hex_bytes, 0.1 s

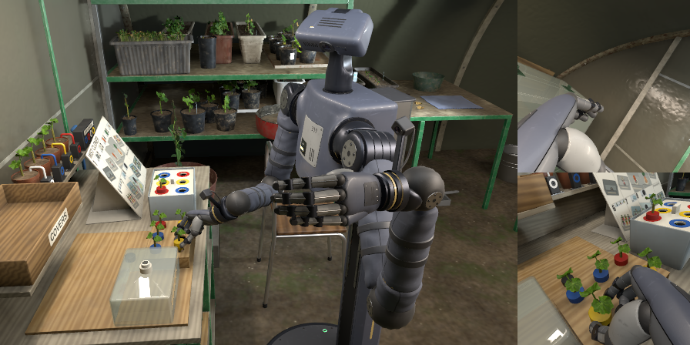R -234 748 1084, -56 73 -39, -56 1 83, 13, tips 16 28 124, 16 68 125, 7 44 65, -10 40 58, -21 40 53. L 47 299 576, -96 13 23, 27 36 89, 96, tips 15 12 123, 21 -106 124, 4 -106 125, -13 -107 122, -28 -104 102. Base. Camera 828, 0 43 90, 100 0 0

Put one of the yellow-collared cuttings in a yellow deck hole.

859893775800800800FF88008008008008008008008007ED800800800800800800800800800800800800000800800800800800800800800800800800800800800800800800800
